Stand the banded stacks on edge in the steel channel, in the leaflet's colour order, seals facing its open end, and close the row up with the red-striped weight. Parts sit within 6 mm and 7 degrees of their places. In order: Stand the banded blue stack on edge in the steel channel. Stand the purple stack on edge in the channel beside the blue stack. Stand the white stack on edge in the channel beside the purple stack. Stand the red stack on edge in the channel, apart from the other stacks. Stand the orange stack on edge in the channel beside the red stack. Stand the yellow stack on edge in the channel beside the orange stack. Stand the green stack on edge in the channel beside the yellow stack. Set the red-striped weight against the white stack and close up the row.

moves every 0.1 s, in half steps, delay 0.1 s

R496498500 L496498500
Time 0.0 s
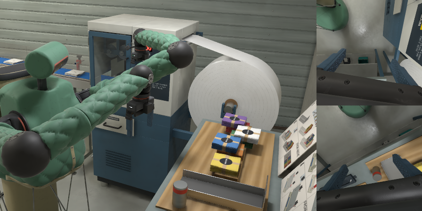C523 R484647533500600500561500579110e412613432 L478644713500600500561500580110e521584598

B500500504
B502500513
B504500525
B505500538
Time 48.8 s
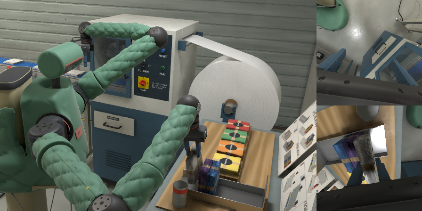C523 R537669527518598510409513539031e466650418 L393644754500600500499500600110e498585690

hold
R496504503
R496512503
R496520501
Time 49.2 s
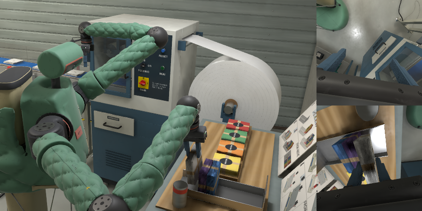C523 R537671528518598510409513539031e466651418 L393644754500600500499500600110e498585690

R498520498498500500500
R494518493e500504502
R494514489496500501500e498502498
R496512493495500503500e507504505
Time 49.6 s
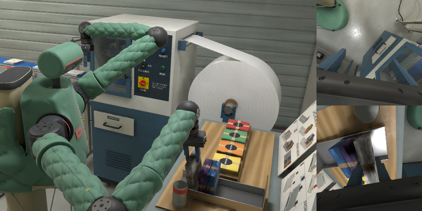C523 R537675527518598509409513539031e465652417 L393644754500600500499500600110e498585690

R500516502491500504500e521504514
R509524512485500505500e541502528
R512528516481500506500e551500538
R512526516485500505500e543504532
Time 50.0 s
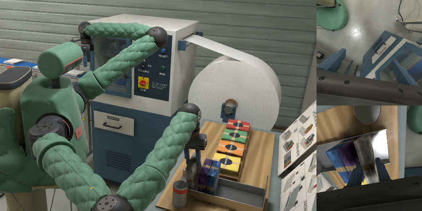C523 R538680527514599501408513538031e468652419 L393644754500600500499500600110e498585690

R508518511490500502500e529504522
R503508504496500501500
R498504502500500500510
R498500500502500500506
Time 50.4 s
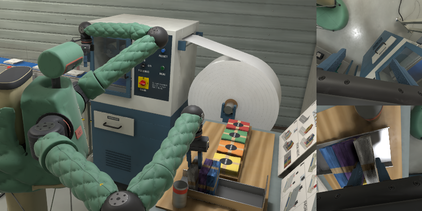C523 R540684529512599494408513537031e474652423 L393644754500600500499500600110e498584690

hold
hold
hold
hold
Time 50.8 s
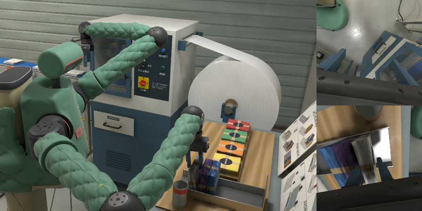C523 R540684529512599495408513537037e474652423 L393644754500600500499500600110e498584690

hold
hold
hold
R498498498
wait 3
R496484501
R495468503
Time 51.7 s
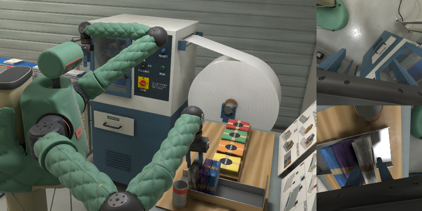C523 R540684529512599495408513537037e474652423 L393644754500600500499500600110e498584690

R491446506
R492434512498496498538
R500434537492478493500
R508448568485458489500e559466555
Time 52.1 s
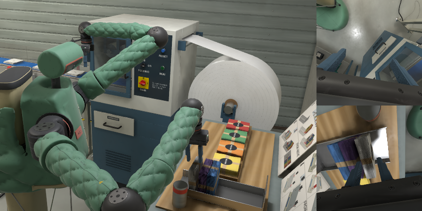C523 R539675530512599495408513536043e475648424 L393644754500600500499500600110e498584690

R515466593481444486500e573464575
R521480602476438485500e568442580
R523488610474434485500e568438588
R525488609472432485500
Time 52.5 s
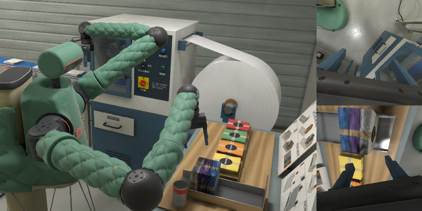C523 R543668547524596489403524498075e488639437 L393644754500600500499500600110e498585690

R524492605470436486500
R526492605466436485500
R528494604465436487500e557468605
R530498602463440489500e548464602
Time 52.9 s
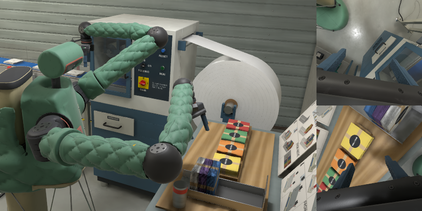C523 R549666570540590482418526448075e502630457 L393644754500600500499500600110e498584690

R530502604459440488500
R531504600459442488500
R536506601455442491500
R539510598451446492500
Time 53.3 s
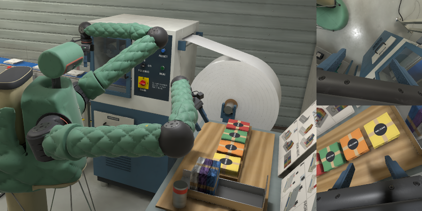C523 R557667591554581478450510414075e512622478 L393644754500600500499500600110e498584690

R539514600449448492500e526468621
R539518598449450492500e519470619
R543518595447452493500e513474622
R545524597443454494500e511482629
